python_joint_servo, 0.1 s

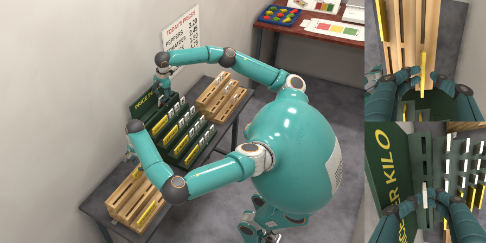R joints 138 22 -92 43 111 -91 -130, 615 45 259, 19 -2 -98, -98 1 -19, 3, tips 0 -11 145, 12 9 147, -12 9 146. L joints 101 94 -67 101 -81 87 32, 511 387 176, 16 0 -99, 99 -1 16, 18, tips 0 18 145, 12 -17 146, -12 -17 147. Torso joints 416. Base. Camera -150 945 1191, 43 -59 -68, -85 -53 -7
right.servo_j([2.405, 0.381, -1.614, 0.750, 1.932, -1.581, -2.274])
right.gripper.move(0.003)
right.move_thumb(0.000, -0.011, 0.145)
right.move_index(0.012, 0.009, 0.147)
right.move_middle(-0.012, 0.009, 0.146)
left.servo_j([1.771, 1.643, -1.175, 1.764, -1.411, 1.524, 0.554])
left.gripper.move(0.018)
left.move_thumb(0.000, 0.018, 0.145)
left.move_index(0.012, -0.017, 0.146)
left.move_middle(-0.012, -0.017, 0.147)
torso.move(0.416)
base.move(0.000, 0.000, 0.000)

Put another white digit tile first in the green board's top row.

right.servo_j([2.402, 0.388, -1.614, 0.765, 1.929, -1.574, -2.267])
right.gripper.move(0.000)
right.move_thumb(0.000, 0.002, 0.139)
right.move_index(0.012, -0.001, 0.142)
right.move_middle(-0.012, -0.001, 0.142)
left.gripper.move(0.019)
left.move_thumb(0.000, 0.019, 0.145)
left.move_index(0.012, -0.018, 0.146)
left.move_middle(-0.012, -0.016, 0.147)
